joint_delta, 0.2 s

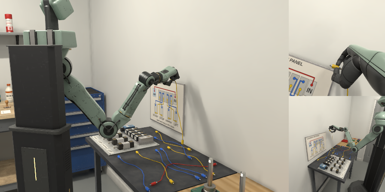R joints 64 29 118 36 -63 -3, 509 -520 417, 76 -29 -59, 39 -51 76, 1, tips 23 41 128, 24 68 131, 8 54 76, -13 52 67. Torso joints 668. Base. Camera -1187 -768 651, 95 24 -19, 25 -97 0

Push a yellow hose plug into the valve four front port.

R500500500500500500499t500505498i501494497m500500500r500499500 B500500500
